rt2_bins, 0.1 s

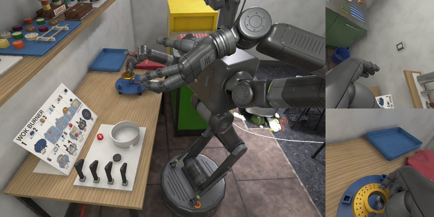R 259 -587 164, 37 2 -93, 5 -100 -1, 29, tips 14 16 124, 14 77 125, 6 45 62, -11 43 56, -22 41 51. L 378 216 684, 68 -72 -16, -63 -68 37, 96, tips 15 12 123, 21 -106 124, 4 -106 125, -13 -107 122, -28 -104 102. Base. Camera 527 593 901, -30 -67 -68, -91 42 -1

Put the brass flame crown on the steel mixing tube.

0 123 121 125 128 128 126 216 128 128 128 128 128 128 128 128 128 128 128 128 128 128 128 128 128 128 128 128 128 0 128 128 128 128 128 128 128 128 128 128 128 128 128 128 128 128 128 128
